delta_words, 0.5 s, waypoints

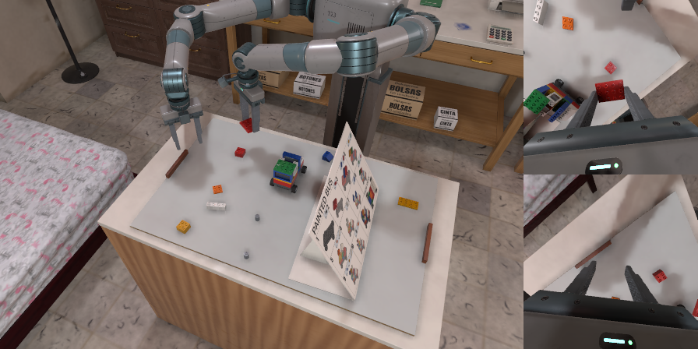R -278 908 956, 0 100 0, 92 0 39, 69. L -58 868 1010, 0 100 0, -51 0 86, 63. Base. Camera 1876, -2 75 66, 100 2 0

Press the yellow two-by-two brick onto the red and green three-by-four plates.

R right 0 tipaway 0 L right 0 close 10 B511422667
